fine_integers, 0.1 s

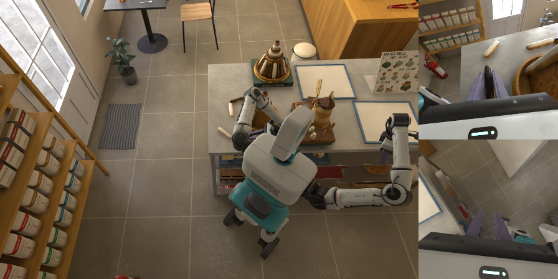R 381 -365 390, 1 -26 -97, -100 -4 0, 32. L 258 317 36, -47 70 -54, 83 55 0, 24. Base. Camera -597 -191 1565, 37 39 -85, 67 -74 -4
38102,-36538,39031,21260,-20419,2756,3180,25812,31672,3574,-10374,-19309,-5694,2434,0,0,0

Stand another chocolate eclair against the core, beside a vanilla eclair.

38080,-36538,39044,21262,-20421,2761,3180,26464,30585,6614,-9481,-20123,-5181,2096,7,3,3
